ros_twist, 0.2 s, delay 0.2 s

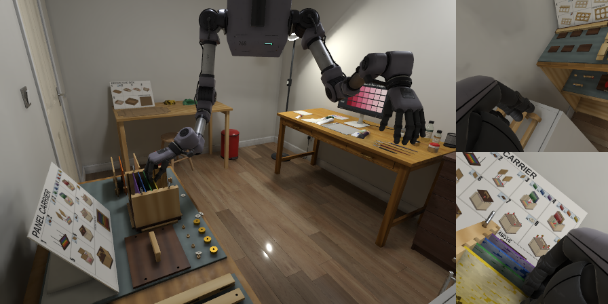R 498 -384 158, 21 -26 -94, 57 -75 34, 0, tips 15 42 124, 21 56 125, 5 55 125, -12 42 56, -28 39 51. L 592 425 434, 0 0 -100, -100 0 0, 96, tips 15 12 123, 26 -105 124, 5 -106 125, -16 -106 122, -40 -102 103. Base. Camera 1364 -2 669, -92 -8 -39, -10 99 2

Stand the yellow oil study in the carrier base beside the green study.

right_twist: {linear: {x: -0.006, y: -0.001, z: -0.001}, angular: {x: 0.00, y: 0.00, z: 0.00}}
right_gripper: {position: 0.000}
right_thumb: {thumb_x: -0.011, thumb_y: -0.048, thumb_z: 0.029}
right_index: {index_x: 0.000, index_y: 0.030, index_z: 0.016}
right_middle: {middle_x: 0.000, middle_y: 0.024, middle_z: 0.016}
right_ring: {ring_x: 0.000, ring_y: 0.000, ring_z: 0.000}
right_little: {little_x: 0.000, little_y: 0.000, little_z: 0.000}
left_twist: {linear: {x: 0.000, y: 0.000, z: 0.000}, angular: {x: 0.00, y: 0.00, z: 0.00}}
left_gripper: {position: 0.096}
left_thumb: {thumb_x: 0.000, thumb_y: 0.000, thumb_z: 0.000}
left_index: {index_x: 0.000, index_y: 0.000, index_z: 0.000}
left_middle: {middle_x: 0.000, middle_y: 0.000, middle_z: 0.000}
left_ring: {ring_x: 0.000, ring_y: 0.000, ring_z: 0.000}
left_little: {little_x: 0.000, little_y: 0.000, little_z: 0.000}
cmd_vel: {linear: {x: 0.000, y: 0.000}, angular: {z: 0.00}}
